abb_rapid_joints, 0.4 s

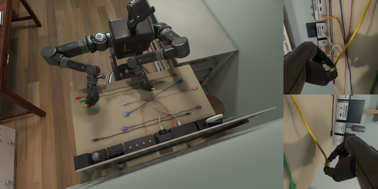R joints 101 86 -84 142 33 -82 19, 460 -403 68, 29 -71 -63, 92 38 0, 4, tips 15 34 124, 15 60 125, 6 45 64, -10 43 56, -22 41 52. L joints 131 2 -108 118 64 -106 71, 464 32 70, 31 70 -64, -92 40 -1, 0, tips 15 -36 125, 16 -57 126, 7 -45 63, -10 -43 56, -22 -42 52. Torso joints 131. Base. Camera 896 -228 997, -39 18 -90, 30 95 6
T_ROB_R: MoveAbsJ [101.2,86.2,-84.0,141.8,33.3,-81.5,18.8], vmax, fine, tool0;
T_ROB_R: g_MoveTo 3.8;
T_ROB_R: Set_thumb [15.1,34.0,124.3];
T_ROB_R: Set_index [15.5,60.4,125.5];
T_ROB_R: Set_middle [6.4,45.2,63.7];
T_ROB_R: Set_ring [-10.3,43.2,56.5];
T_ROB_R: Set_little [-21.9,41.4,51.7];
T_ROB_L: MoveAbsJ [130.5,1.7,-107.9,118.1,63.7,-106.0,71.5], vmax, fine, tool0;
T_ROB_L: g_MoveTo 0.0;
T_ROB_L: Set_thumb [15.1,-35.9,124.7];
T_ROB_L: Set_index [16.1,-56.9,126.1];
T_ROB_L: Set_middle [6.6,-44.8,62.9];
T_ROB_L: Set_ring [-10.1,-43.0,56.4];
T_ROB_L: Set_little [-22.1,-41.7,51.7];
Set_torso [131.0];
Set_base [0.0,0.0,0.0];

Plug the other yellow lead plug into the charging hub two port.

T_ROB_R: MoveAbsJ [105.0,78.3,-80.8,140.2,41.0,-74.5,10.1], vmax, fine, tool0;
T_ROB_R: g_MoveTo 0.0;
T_ROB_R: Set_thumb [16.1,44.0,121.6];
T_ROB_R: Set_index [17.0,51.0,122.6];
T_ROB_R: Set_middle [6.4,45.2,63.1];
T_ROB_R: Set_ring [-10.3,43.2,55.5];
T_ROB_R: Set_little [-21.7,41.4,51.2];
T_ROB_L: MoveAbsJ [135.0,20.3,-109.7,128.3,50.9,-88.9,54.0], vmax, fine, tool0;
T_ROB_L: g_MoveTo 0.5;
T_ROB_L: Set_thumb [16.8,-50.2,119.5];
T_ROB_L: Set_index [18.5,-41.9,120.7];
T_ROB_L: Set_middle [6.5,-44.8,63.1];
T_ROB_L: Set_ring [-10.2,-43.2,56.5];
T_ROB_L: Set_little [-22.1,-41.7,50.7];
Set_torso [129.1];
